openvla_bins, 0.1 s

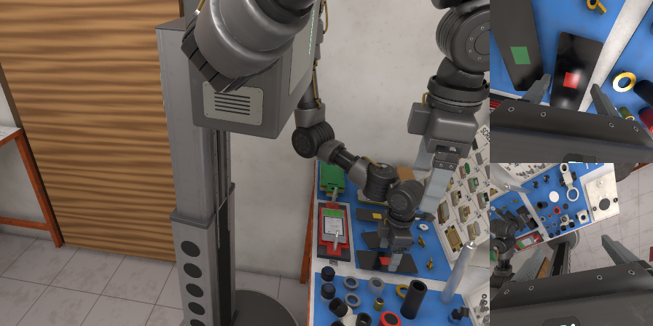R 271 26 523, -1 85 53, -34 49 -80, 110. L 406 261 991, -1 85 53, -8 53 -85, 78. Base. Camera 775, 1 -85 -53

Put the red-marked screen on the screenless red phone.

128 128 128 128 128 128 255 128 131 129 128 128 128 180 128 128 128
